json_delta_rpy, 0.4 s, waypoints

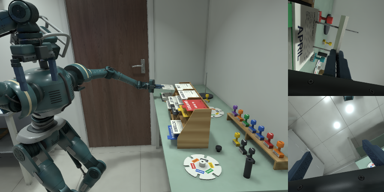R 356 -323 447, 0 0 -100, 0 100 0, 110. L 486 784 111, 94 33 -11, 10 4 99, 4. Base. Camera 878 -765 594, -33 88 -33, 94 33 -4

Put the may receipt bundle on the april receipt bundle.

{"right": {"position": {"x": -0.1, "y": -0.1, "z": 0.0}}, "left": {"position": {"x": -0.1, "y": 0.5, "z": -5.9}, "rotation": {"roll": 0.1, "pitch": -0.2, "yaw": -0.1}, "grip": 0.00}, "base": {"forward": -0.2, "left": 0.1, "turn_left": 0.0}}
